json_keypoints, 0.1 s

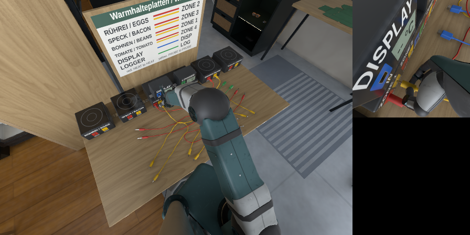R 284 610 828, -40 59 -71, 76 -22 -61, 2, tips 17 34 106, 18 57 109, 6 45 62. Base. Head 42 62. Camera -12 216 1579, 35 31 -88, 67 -75 0
{"arm": {"points": [331.3, 540.0, 912.7, 275.4, 612.6, 834.4, 291.8, 607.9, 821.3], "thumb": [16.9, 34.4, 106.1], "index": [18.3, 56.9, 108.6], "middle": [6.4, 45.1, 61.6]}, "base": [0.0, 0.0, 0.000], "head": [0.730, 1.083]}

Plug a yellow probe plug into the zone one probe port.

{"arm": {"points": [331.3, 541.7, 913.6, 276.1, 614.1, 834.8, 291.3, 609.6, 822.5], "thumb": [18.9, 44.7, 101.0], "index": [20.3, 44.9, 101.6], "middle": [6.4, 45.1, 62.6]}, "head": [0.728, 1.083]}
